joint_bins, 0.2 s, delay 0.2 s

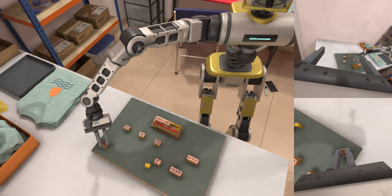R joints -66 127 -16 56 -138 -49 73, 462 -600 52, 51 22 -83, 39 -92 0, 19. L joints 57 36 -5 141 -106 87 35, 373 109 440, 66 -71 -24, -71 -70 13, 110. Torso joints 398. Base. Camera 801 -290 831, -60 -16 -78, -15 99 -8

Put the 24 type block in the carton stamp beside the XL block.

138 130 121 133 126 128 130 0 128 128 128 128 128 128 128 255 128 128 128 128
